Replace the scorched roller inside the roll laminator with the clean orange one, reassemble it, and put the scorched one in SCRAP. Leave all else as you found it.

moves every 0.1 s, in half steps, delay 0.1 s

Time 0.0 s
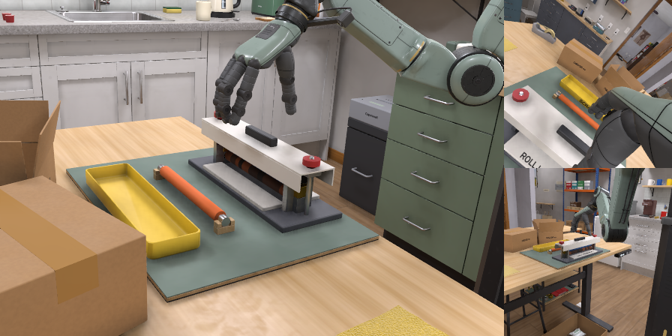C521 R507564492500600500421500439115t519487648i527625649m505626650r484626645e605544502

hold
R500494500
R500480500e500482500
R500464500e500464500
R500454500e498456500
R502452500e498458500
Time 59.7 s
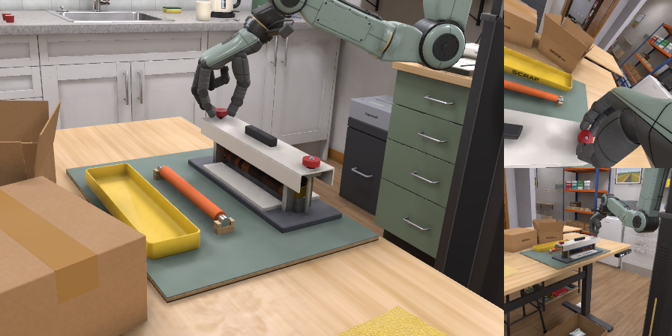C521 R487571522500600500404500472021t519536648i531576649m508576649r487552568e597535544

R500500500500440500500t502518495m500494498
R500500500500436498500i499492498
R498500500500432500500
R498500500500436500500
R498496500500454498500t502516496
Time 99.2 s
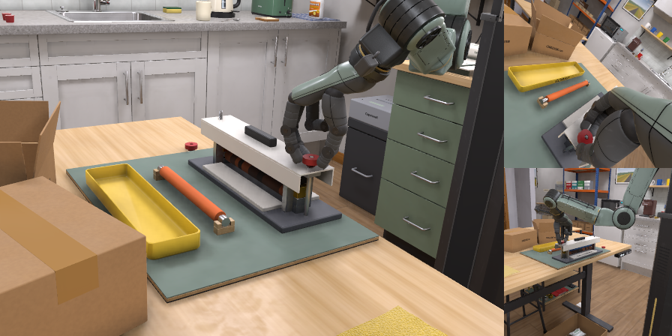C521 R528572458500600500421500561020t520536648i530575649m508576649r487549576e593531518

R498498502500490500500r500500497
R498500502500458500500r500500497
R500500502500430500500r500501497
R500500502498420500500i499495499r500501497
R500500502498420500500
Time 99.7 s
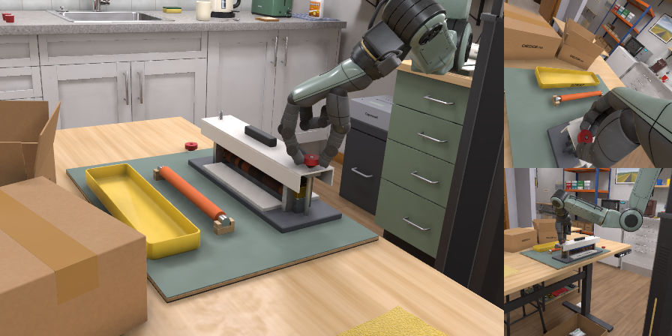C521 R528572458500600500402500522020t520536648i530575649m508576649r487549571e598534529

R500500500500422500500t501516495r500501497
R500500500500426500500t500515496m499493498
R500500500498432502500t500514496i499495499r500501498
R498500500498438502500m500494498r500501498
R498500500498440500500t500513497i500496499
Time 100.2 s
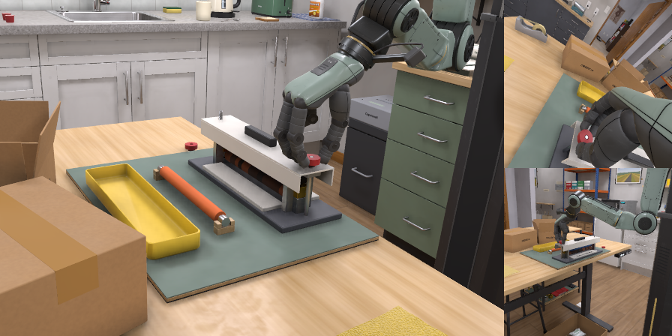C521 R528572458500600501413500451020t520536648i530575650m508576649r487551567e604536541

R498500500498440500500t500512497m500495498
R500500500498440500500t500511497i500497499
R500500500498442500500t499510497i499498499m500496499
R500500500500442500500t499509498
R500500500500440500500
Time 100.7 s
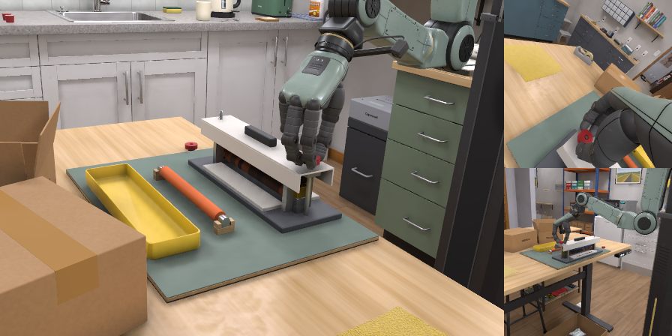C521 R528572458500600500448500414021t520536648i530576649m508576650r487551567e602536541

R498500500500436500500t500511497i500496499m500495498
R500502500500432500500i500497499
R500502498500428498500
R500500498500424498500
R500500500500422500500t500512496i499497499
